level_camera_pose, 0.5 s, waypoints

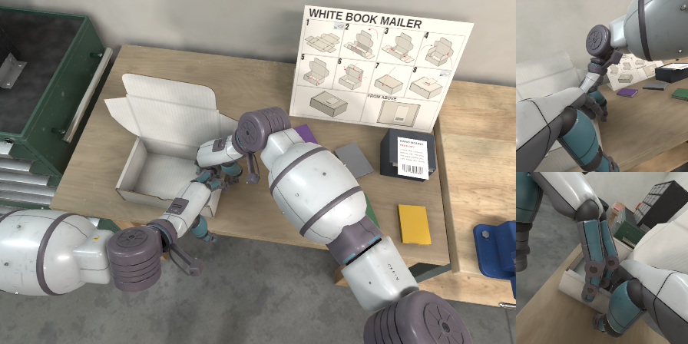R -79 796 399, 6 100 -2, -97 6 24, 35, tips 21 31 153, 30 86 154, 6 86 154. L -83 746 286, 34 92 20, -15 27 -95, 101, tips 22 2 154, 30 -118 155, 6 -122 155. Base. Camera 1698, 2 89 46, 100 -2 0
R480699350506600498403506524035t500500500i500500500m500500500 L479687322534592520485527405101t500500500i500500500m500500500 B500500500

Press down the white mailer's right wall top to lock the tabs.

R480699351506600498403506524034 L479692322533594512485518403086t500499500i500501500m495520501
